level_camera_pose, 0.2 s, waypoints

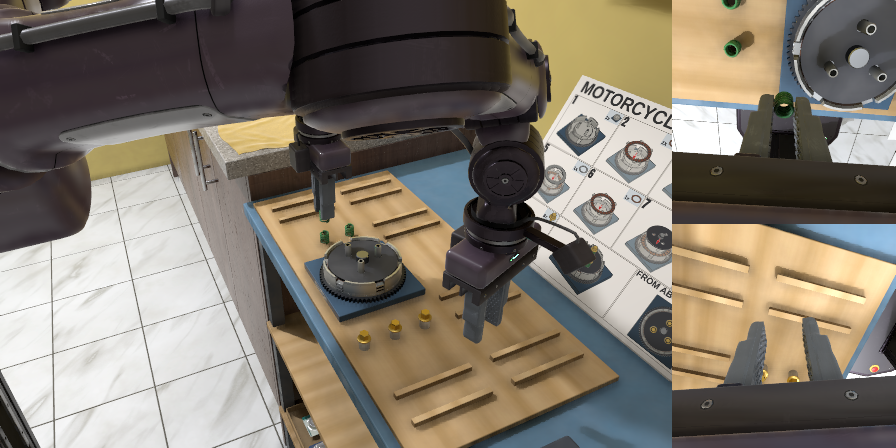R 153 459 480, 0 100 0, -72 0 -69, 29. L -35 459 745, -1 100 0, 40 0 -92, 16. Base. Camera 580, -2 55 83, 100 4 0
R538615370500600500428500431029 L491615436499600500540500408016 B500500500

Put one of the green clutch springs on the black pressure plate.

L498615430500600500540500408011
